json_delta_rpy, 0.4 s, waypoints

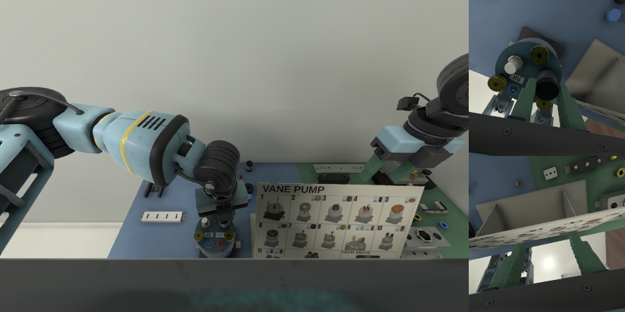R 324 -330 321, 0 0 -100, -1 -100 0, 60. L 289 29 187, 0 0 -100, 23 -97 0, 29. Base. Head 0 46. Camera 93 0 622, 70 0 -72, 0 -100 0

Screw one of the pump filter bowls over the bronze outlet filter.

{"right": {"position": {"x": -0.1, "y": 0.3, "z": 0.0}}, "left": {"position": {"x": 0.2, "y": 0.7, "z": -0.8}, "rotation": {"roll": 0.1, "pitch": -0.2, "yaw": -45.1}, "grip": 0.23}, "base": {"forward": 0.0, "left": 0.1, "turn_left": 0.0}, "head": {"pan": 0.0, "tilt": -0.5}}
